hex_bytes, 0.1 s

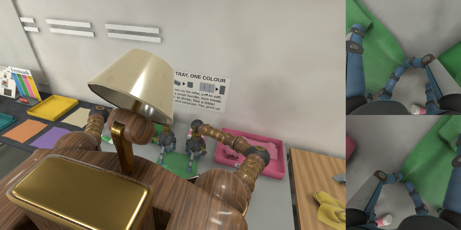R 149 1087 972, 0 100 0, -94 0 33, 17, tips 0 -17 179, 146 0 158, 0 19 179, -146 0 157. L -48 1093 1033, 0 100 -1, -95 0 32, 3, tips 0 14 173, 124 1 173, 0 -8 170, -117 0 177. Base. Camera 1908, 0 60 80, 100 1 0

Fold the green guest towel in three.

80380E801800800800F4D8008148008008008007FF7EE7FF8008008007F37F1805800800800FFF8007EA807800800800800817805800800800800800800
